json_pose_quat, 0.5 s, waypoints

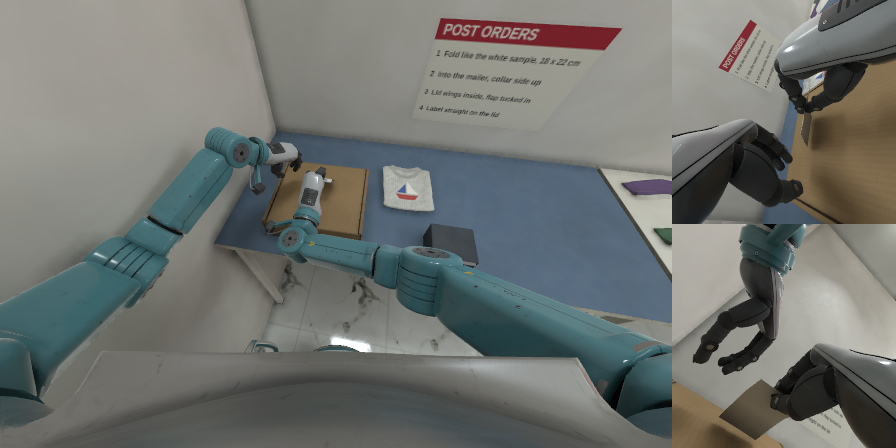R 578 58 164, 85 -13 -51, 47 -21 85, 0, tips 15 39 124, 21 48 125, 4 51 125. L 616 149 158, 35 9 -93, -61 78 -15, 26, tips 15 -26 125, 21 -67 125, 4 -67 125. Base. Camera 117 1 620, 56 1 -83, 1 -100 0
{"right": {"position": [0.578, 0.058, 0.164], "rotation": [0.355, 0.697, 0.517, 0.348], "gripper": 0.000, "thumb": [0.015, 0.039, 0.124], "index": [0.021, 0.048, 0.125], "middle": [0.004, 0.051, 0.125]}, "left": {"position": [0.616, 0.149, 0.158], "rotation": [0.181, -0.333, 0.925, -0.015], "gripper": 0.026, "thumb": [0.015, -0.026, 0.125], "index": [0.021, -0.067, 0.125], "middle": [0.004, -0.067, 0.125]}, "base": [0.000, 0.000, 0.000]}

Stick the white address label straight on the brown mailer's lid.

{"right": {"position": [0.577, 0.058, 0.165], "rotation": [0.355, 0.696, 0.518, 0.348], "thumb": [0.018, 0.056, 0.118], "index": [0.020, 0.040, 0.122], "middle": [0.004, 0.047, 0.123]}, "left": {"position": [0.630, 0.143, 0.154], "rotation": [0.201, -0.198, 0.959, -0.025], "gripper": 0.027, "thumb": [0.016, -0.026, 0.124], "middle": [0.004, -0.068, 0.125]}}
